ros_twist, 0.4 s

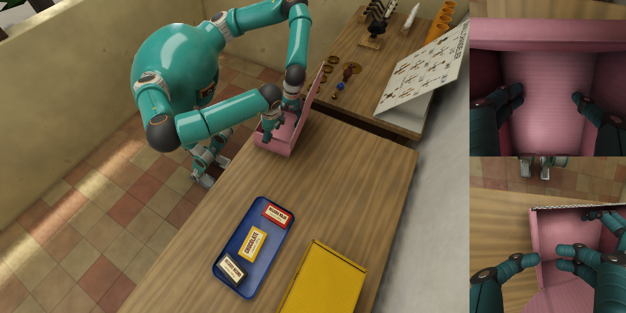R 516 -95 100, -1 26 -97, -7 96 26, 21, tips 0 -19 129, 12 19 131, -12 19 130. L 516 47 19, -1 0 -100, 100 5 -1, 75, tips 0 47 145, 12 -46 147, -12 -46 147. Base. Camera 715 -604 785, -32 43 -84, 85 52 -6

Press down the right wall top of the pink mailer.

right_twist: {linear: {x: -0.004, y: 0.049, z: -0.030}, angular: {x: 0.00, y: 0.00, z: 0.00}}
right_gripper: {position: 0.022}
right_thumb: {thumb_x: 0.000, thumb_y: 0.000, thumb_z: 0.000}
right_index: {index_x: 0.000, index_y: 0.000, index_z: 0.000}
right_middle: {middle_x: 0.000, middle_y: 0.000, middle_z: 0.000}
left_twist: {linear: {x: 0.000, y: 0.000, z: 0.000}, angular: {x: 0.00, y: 0.00, z: 0.00}}
left_gripper: {position: 0.060}
left_thumb: {thumb_x: 0.000, thumb_y: 0.000, thumb_z: 0.000}
left_index: {index_x: 0.000, index_y: 0.000, index_z: 0.000}
left_middle: {middle_x: 0.000, middle_y: 0.000, middle_z: 0.000}
cmd_vel: {linear: {x: 0.000, y: 0.000}, angular: {z: 0.000}}
